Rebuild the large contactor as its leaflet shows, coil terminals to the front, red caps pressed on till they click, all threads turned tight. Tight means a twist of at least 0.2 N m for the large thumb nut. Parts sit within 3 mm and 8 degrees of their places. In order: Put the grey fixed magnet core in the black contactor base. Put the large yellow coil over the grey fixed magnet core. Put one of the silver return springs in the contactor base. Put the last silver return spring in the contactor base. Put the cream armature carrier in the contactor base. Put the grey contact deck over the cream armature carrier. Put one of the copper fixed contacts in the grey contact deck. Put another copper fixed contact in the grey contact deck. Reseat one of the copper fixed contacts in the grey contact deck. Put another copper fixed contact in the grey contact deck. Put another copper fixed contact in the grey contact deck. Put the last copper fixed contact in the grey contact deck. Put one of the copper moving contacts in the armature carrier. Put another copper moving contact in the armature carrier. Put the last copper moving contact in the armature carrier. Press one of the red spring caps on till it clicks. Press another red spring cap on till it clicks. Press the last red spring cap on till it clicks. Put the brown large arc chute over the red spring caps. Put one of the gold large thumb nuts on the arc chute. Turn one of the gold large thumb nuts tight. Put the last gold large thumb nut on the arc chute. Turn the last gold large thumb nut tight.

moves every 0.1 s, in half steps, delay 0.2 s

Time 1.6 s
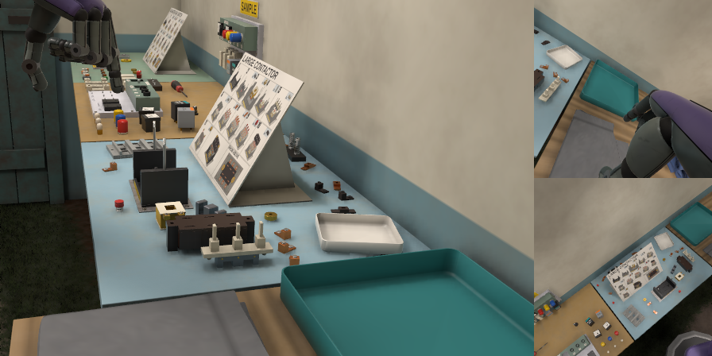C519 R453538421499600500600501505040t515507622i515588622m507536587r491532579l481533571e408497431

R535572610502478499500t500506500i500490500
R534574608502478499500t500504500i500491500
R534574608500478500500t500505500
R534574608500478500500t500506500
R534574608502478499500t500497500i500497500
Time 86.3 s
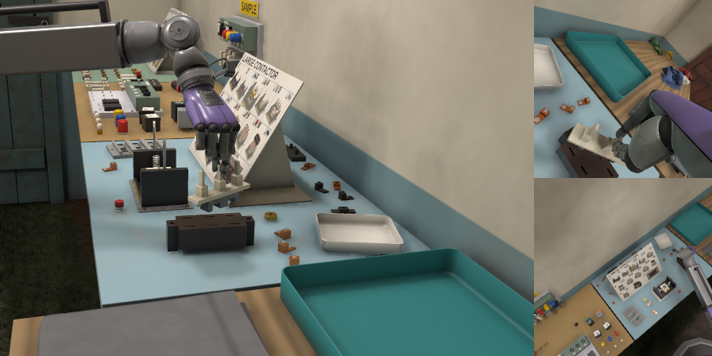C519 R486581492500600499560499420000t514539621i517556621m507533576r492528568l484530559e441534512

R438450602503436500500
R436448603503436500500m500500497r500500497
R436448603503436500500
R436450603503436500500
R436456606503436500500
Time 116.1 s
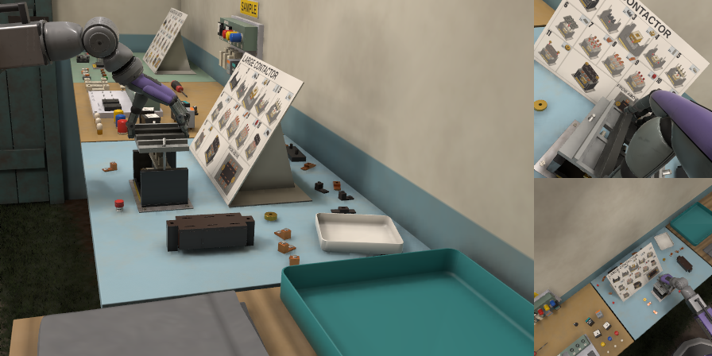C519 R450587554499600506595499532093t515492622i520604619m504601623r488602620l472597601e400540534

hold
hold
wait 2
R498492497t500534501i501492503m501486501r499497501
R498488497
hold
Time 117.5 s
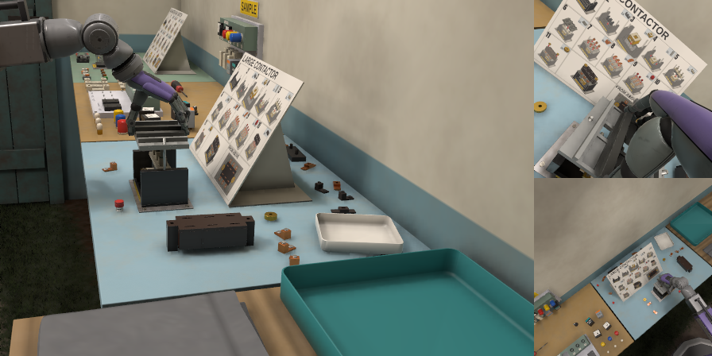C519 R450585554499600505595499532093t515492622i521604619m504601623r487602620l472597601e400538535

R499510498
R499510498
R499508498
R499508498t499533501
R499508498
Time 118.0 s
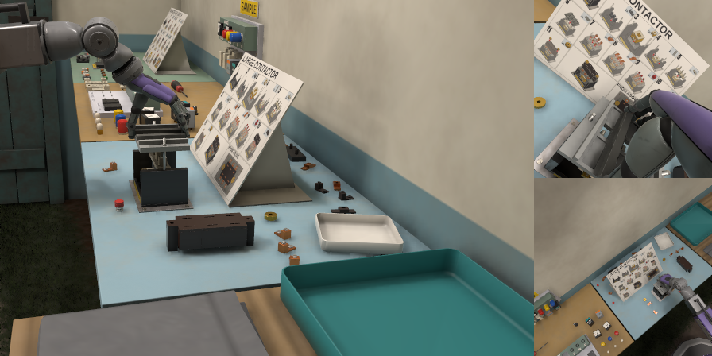C519 R450587554500600503594499533093t515492622i521604619m504601623r487602620l472597601e400540535

R499510498
R499508498
R499508498
R499508498
R499510498
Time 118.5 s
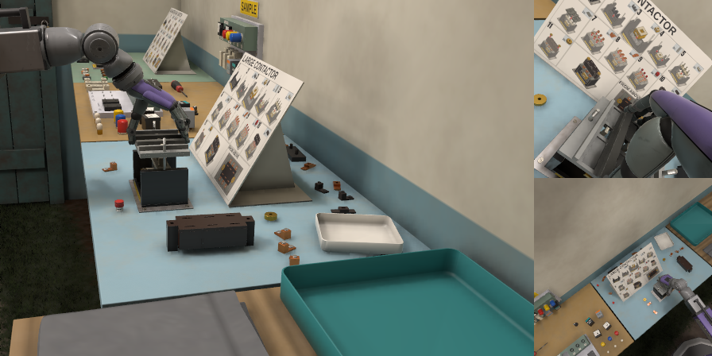C519 R450590554500600503594499533093t515492622i521604619m504601623r487602620l472597601e400542535

R499510498
R499510498
R500508497
R500508497
R499508498
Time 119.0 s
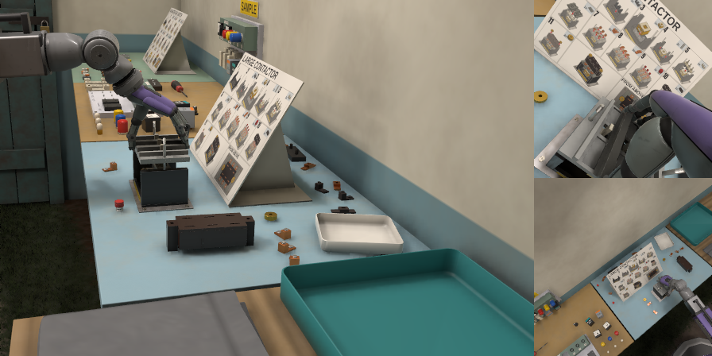C519 R450593554500600503594499533093t515492622i521604619m504601623r487602620l472597601e400545535

R499508498
R499510498
R499508498
R499504498t498533501m500485501r500497501
hold
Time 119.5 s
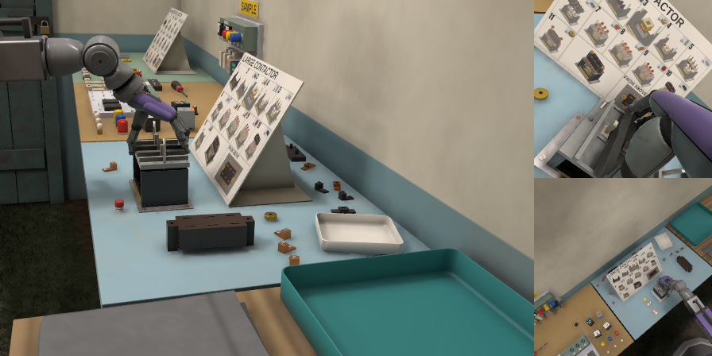C519 R450596554500600503594499533093t515492622i521604619m504601623r487602620l472597601e400548535

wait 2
R500498497t499517502i500496501m500493501r500498500
Rt501500500i500501500m501500500r500500499
Rt500499500m500501500r500501500l500501500
R499498498m500501500r500498501l500501499
Rt499500499i500501499m500501500r500501501l500502499
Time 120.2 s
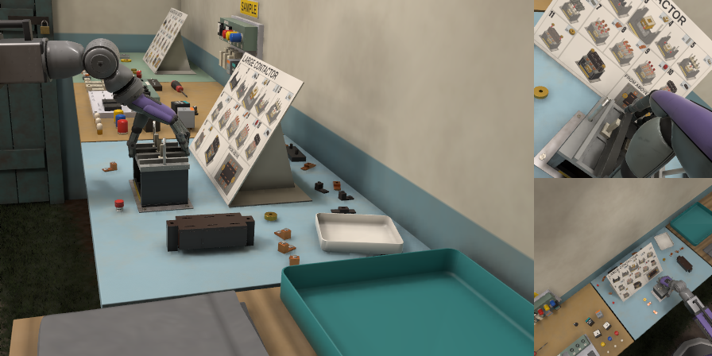C519 R450597554500600503594499533093t515491622i521605619m504602624r488602620l472597601e400548535

Ri500502499m500501500r500502500l500502499
Rt500498498i500504498m500503499r500505498l500503498
Rt500498498i500503498l500501499
Rm500502499r500502499l500499500
Rt500499500i500500499m500503498r500502499l500501500
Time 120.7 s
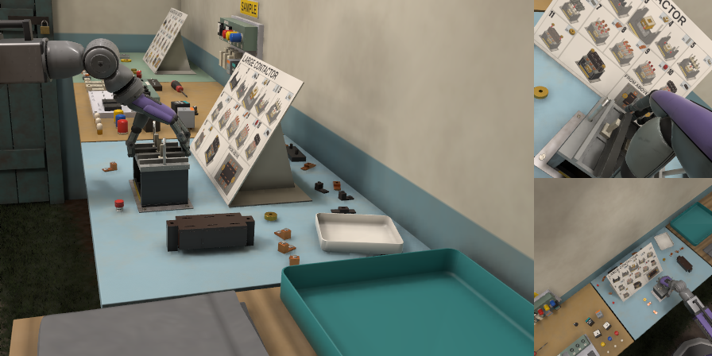C519 R450597554501600503594499533093t515488620i521608617m504605623r488606620l472600599e400548535

Ri500499500m500503498r500502498l500504498
Rt500499500m500503498r500503498l499505497
Rt500499500
Rl500502498
hold
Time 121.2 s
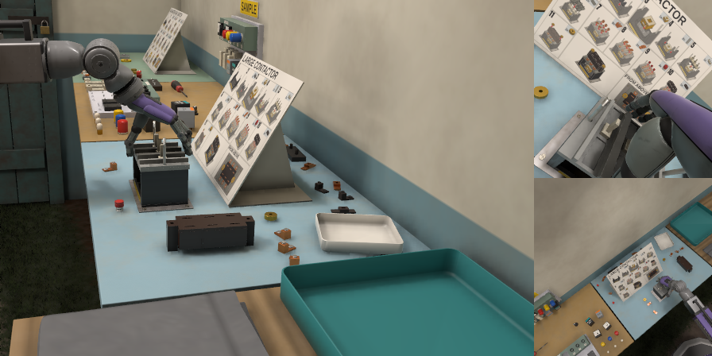C519 R450597554500600503594499533093t515486620i521608616m504609620r488609617l472604597e400548535

R499494498l500501499
R499472498
R499448498
R498432497
R498430497
R499452498
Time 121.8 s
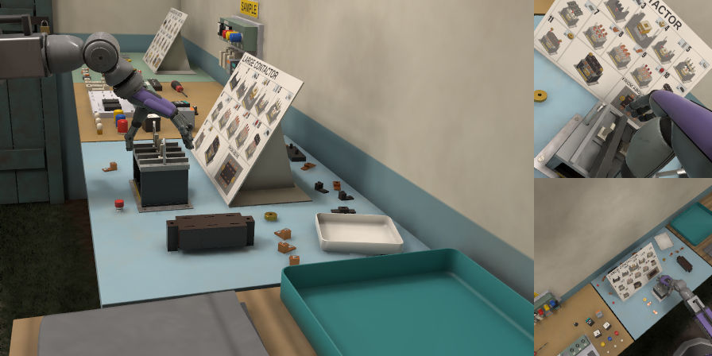C519 R450590554501600503594499533093t515486620i521608616m504609620r488610617l472606596e400542535

R499478498
hold
hold
hold
hold
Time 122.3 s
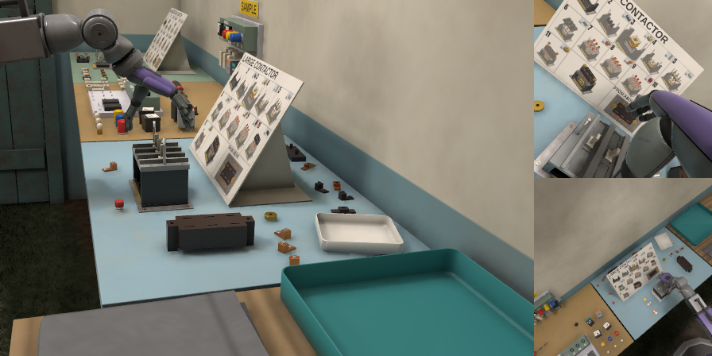C519 R450583554500600503594499533093t515486620i521608616m504609620r488610617l472606596e400536535

Rt500501501i498499501m500488502r500493502l500499501
Rt500502502i496497502m500456496r500467503l501483507
Rt500504502i495496502m501437478r501437487l504454505
Rm502445468r503434466l508436485
Ri498498501m502469471r504456460l509447470
Rm501489485l506472473
Rm501496493r501496489l503493488
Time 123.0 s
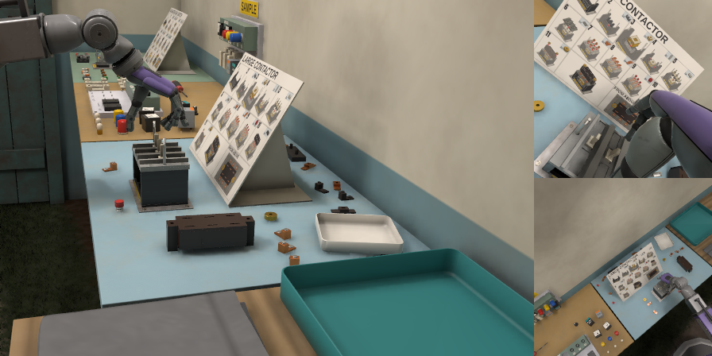C519 R450583554500600503594499533069t515490622i516604618m505543597r490540598l477549595e400537535

Rr501499495
R492494506502498503500t500504500i500497501l502499495
R481484518506496505500t500508500i500494502
R465472533515490509500t500510500i500491503
R449464548521486511500t500511500i500490502
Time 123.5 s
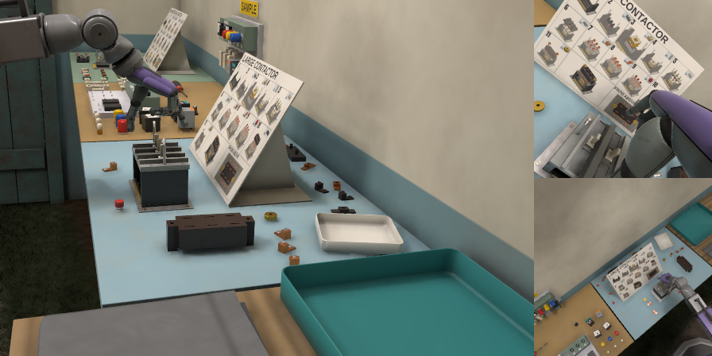C519 R450582555500600503594499533064t515491622i515603619m506536587r492532579l481534575e400536535

R440476557525484516500t500511500i500490502
R437508562525482519500t500511500i500491502
R435538563526480520500t500510500
R432554566527480522500t500507500i500493501
R437564562526482520500t500506500i500492500
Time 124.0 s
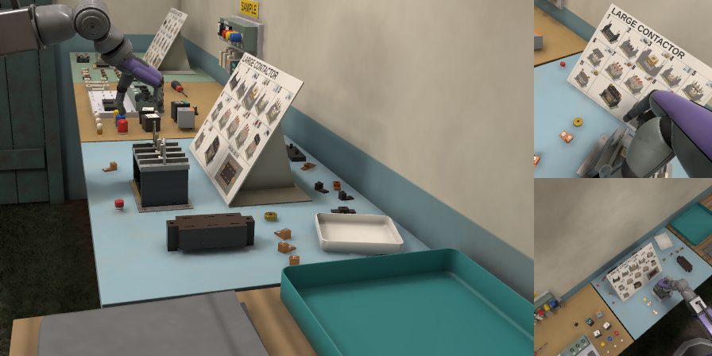C519 R436579569486597520589503545038t515509622i515588622m506536587r492531578l481533571e395536538

R448574553522484518500t500504500i499490500
R463584537515488513500t500504500i500489500
R474594522510492510500t500505500i500489500
R484590512t500506500i500490500
R492572503t500507500i500495500
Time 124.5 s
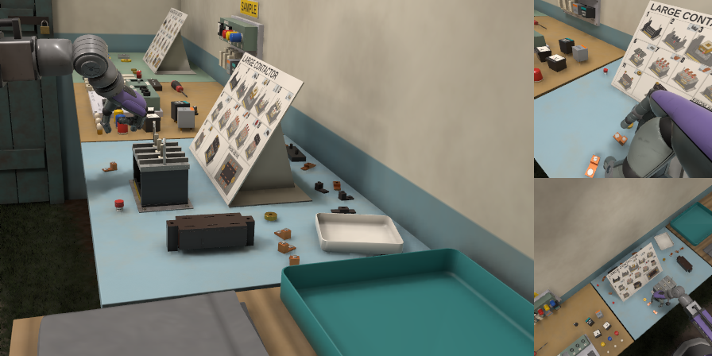C519 R422597583469589533582507557023t515517622i515574623m506536586r492531578l481533571e393555541

R497546500t500507500i500497500
Rt500504500
R499504498t500504500
Rt500502499i500497499
Rt501508498i501492499m500499498r500499498l501499498
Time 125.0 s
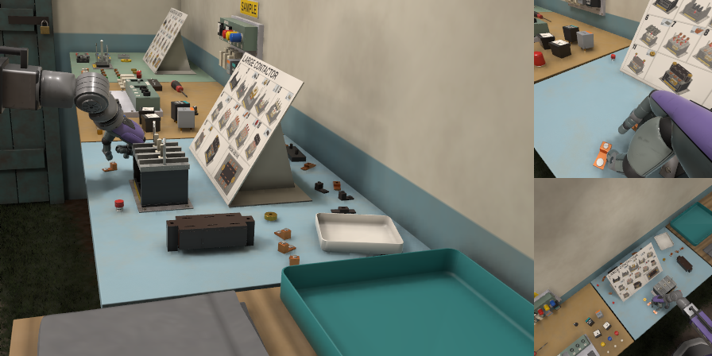C519 R421610584467588534581508558010t515526622i515566623m506536586r492531578l481533571e393563541

Rt500502500i500501500m500500501r499500500l501500500
R488504504t500505499i500499500m500500499r500500499l501500499
R480512510t499499501i499504501m500501501r500500501l500500501
R479514512
R483514508
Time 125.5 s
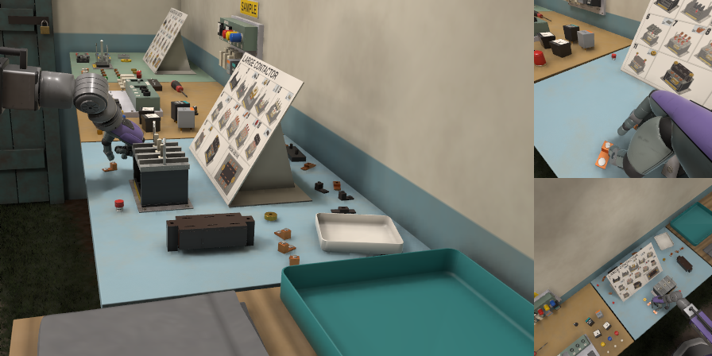C519 R419612585467588534581508558003t515532621i516563622m506536586r492531577l482532570e391564542

R490514503i500501500
R496518501t500502500i500498500
R499512498t500506500i501495499
hold
Rt500505500
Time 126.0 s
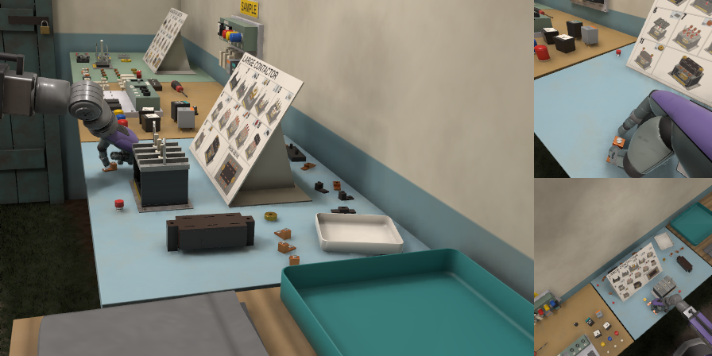C519 R417616586467588534581508558003t515532622i516563622m506536587r492531578l481532571e389568543

Rt499504500i499503501
Rt499500500
Rt500505498i500501500m500499499r500500499l501500499
Rt501511495i501492498m500498496r500499496l502500497
Rt501517492i502486496l502499496
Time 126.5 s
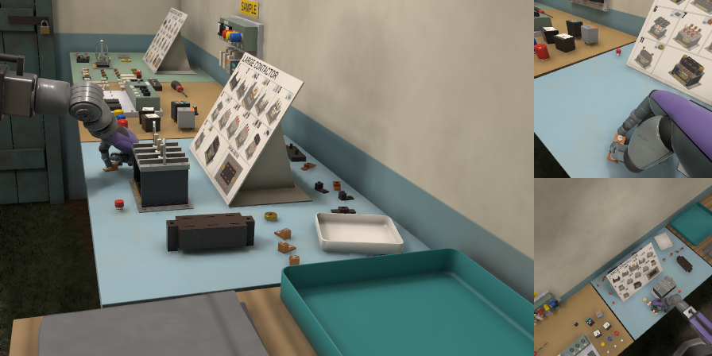C519 R417616586467588534581508558000t515536622i516563622m506536586r492531578l481532571e389568543

Rt501510496i501491498m500498496r500499496l502499496
Rt500504499i500496499m500498496r500499496l502499496
Rm500498496r500499496l501499496
Rm500499496r500499496l501499496
Rm500499496r500499496l501500497
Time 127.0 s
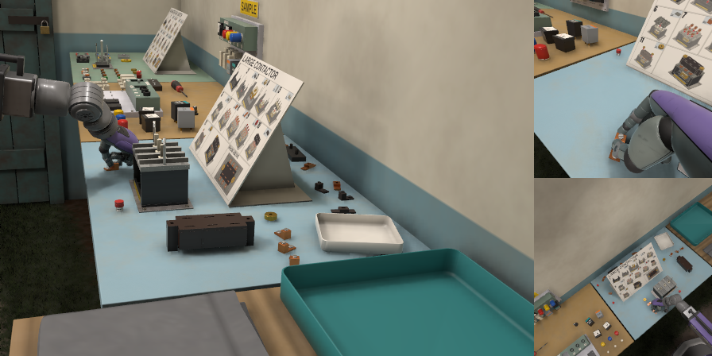C519 R417616586467588534581508558000t515539621i516562622m506534581r492530573l483530564e389568543

Rm500499496r500499496l501500497
Rm500499496r500499496
R499488498m500499496r500500496l500501498
R499468498m500499496
R501440494506508501500
R505412491516524501500m500500497r499500497
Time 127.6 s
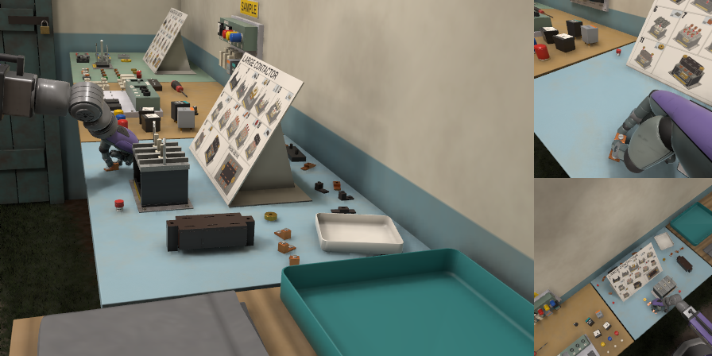C519 R417615586467588534581508558000t515539621i516562622m507533575r492528567l483530559e389566543

R518394481522534498500
R538386468522536498500t501507498i501494499l501500500
R558388454519532498500t501509497i501492498m500500498l501500500
R575396447516526498500t502510496i502490498r500501497
R586414441512520496500t502511495i502488497
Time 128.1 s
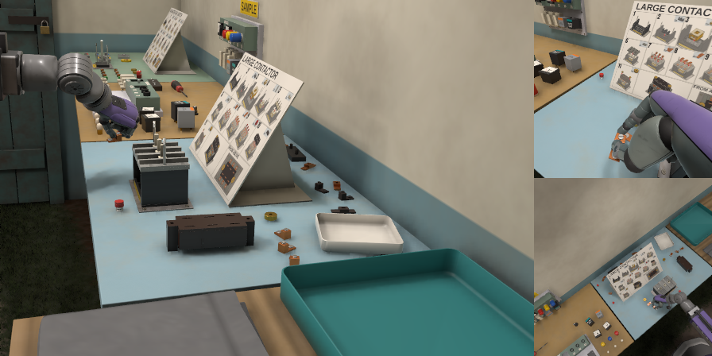C519 R423592583477583551592501540000t515540621i516563622m507532572r492528565l483531558e387550536

R601432434509514495500t502513494i502486496
R604458432506510498500i502485496r500500498
R601484434504506499500l501500500
R581518444
R558556460
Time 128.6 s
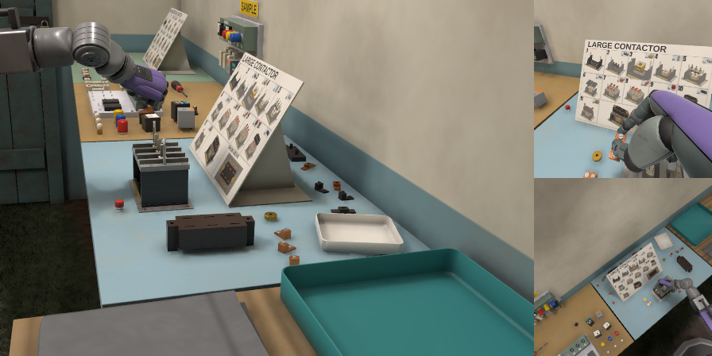C519 R444575570486579560596496528000t515540621i516562622m507532570r492529564l483531557e400541526

R533576477
R511572489
R498550497
R494524499
Rt502511496i502487497
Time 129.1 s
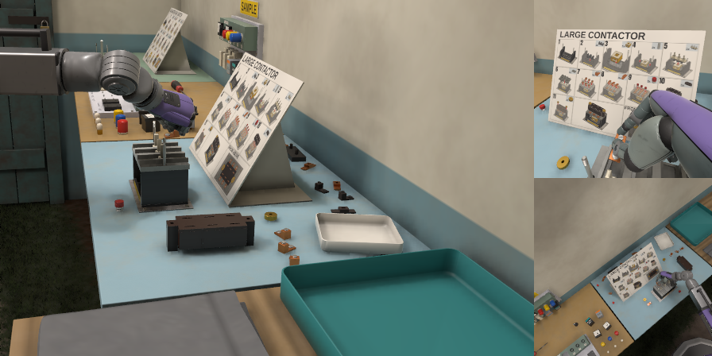C519 R457587561486578561596496527000t515540621i516562622m507532570r492529564l483531556e413552519

Rt501506498i501493498m500500499
Rt501504499i500495499l500500501
Rt501506498m500500501r499500499
R497500500500502497500t500508499i501495499
R498502501501504494500t500510498i501493498m500500501l501500501
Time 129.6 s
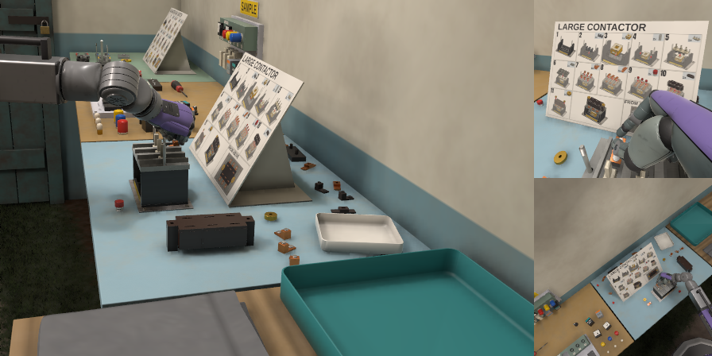C519 R457591561487578561596496526000t516543620i516557621m507532570r492529564l483531556e412555520

R498504501t499496502i501497499m500504516r499503514l500502514
Rt499496501i500499500
Rt499503499i501492498m500503512r500502509l500501510
Rt499511495i502485495m500500501r500499497l501500499
R499498498t500515493i503482493m500498496r500499496
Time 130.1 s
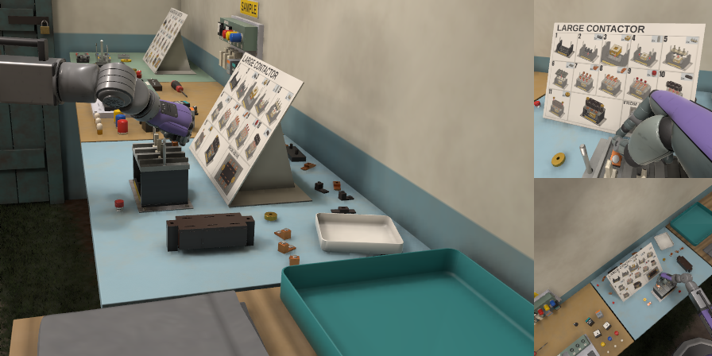C519 R457591562490579561597493525000t518544621i517557621m507535582r491531577l482532568e411555520

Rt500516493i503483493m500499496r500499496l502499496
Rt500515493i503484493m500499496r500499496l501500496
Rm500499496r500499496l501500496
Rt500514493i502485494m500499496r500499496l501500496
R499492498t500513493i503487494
